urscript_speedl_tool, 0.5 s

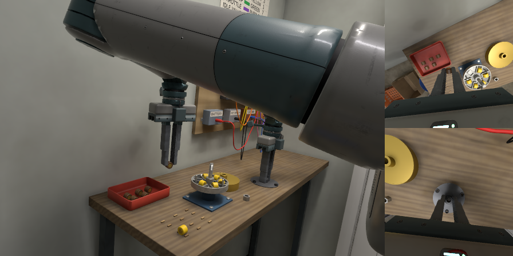R 304 333 932, 0 100 0, 64 0 77, 24. L -46 234 733, 1 100 0, 83 0 56, 18. Base. Camera 349, 2 18 98, 100 -9 0

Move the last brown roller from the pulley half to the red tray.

speedl(in_tool([0.000, 0.000, 0.000, 0.00, 0.00, 0.00]), a=5) # right
rq_move(255) # right
speedl(in_tool([0.018, -0.025, 0.135, 0.00, 0.01, -0.21]), a=5) # left
rq_move(229) # left
set_base([0.000, 0.000, 0.000])
